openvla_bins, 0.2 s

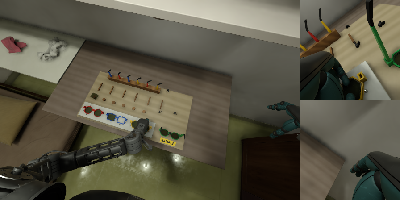R 477 81 483, 0 36 93, 30 -89 35, 96, tips 15 -12 123, 21 106 124, 4 106 125, -13 107 122. L -31 177 788, 1 35 94, -28 90 -33, 8, tips 17 -31 105, 18 -63 107, 7 -44 74, -10 -40 66. Base. Head 17 69. Camera 821, 0 -36 -93

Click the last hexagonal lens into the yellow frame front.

128 128 128 128 128 128 255 128 128 128 128 128 128 128 128 128 128 128 128 127 130 131 128 128 128 23 128 128 128 127 127 128 128 128 128 128 128 128 128 128 128 128 128
